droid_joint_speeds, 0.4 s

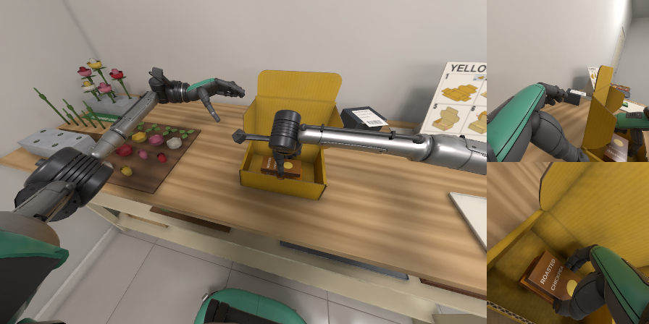R joints 96 23 -95 104 48 -88 83, 511 0 895, -1 -14 -99, 100 -1 -1, 53, tips 15 12 124, 23 79 125, 6 80 125, -10 42 56, -22 42 51. L joints 65 42 -38 59 133 -74 -28, 607 192 1028, -25 -83 -50, -76 49 -43, 96, tips 15 12 123, 21 -106 124, 4 -106 126, -13 -107 122, -28 -103 103. Torso joints 224. Base. Camera 148 21 1274, 66 19 -72, 24 -97 -4

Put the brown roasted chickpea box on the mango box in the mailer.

[-0.05, -0.01, -0.03, -0.03, -0.05, 0.03, 0.02, 0.60, 0.000, 0.000, 0.000, 0.000, 0.000, 0.000, 0.000, 0.000, 0.000, 0.000, 0.000, 0.000, 0.000, 0.000, 0.000, 0.00, 0.00, 0.00, 0.00, 0.00, 0.00, 0.00, 0.00, 0.000, 0.000, 0.000, 0.000, 0.000, 0.000, 0.000, 0.000, 0.000, 0.000, 0.000, 0.000, 0.000, 0.000, 0.000, 0.000, 0.000, 0.000, 0.000]
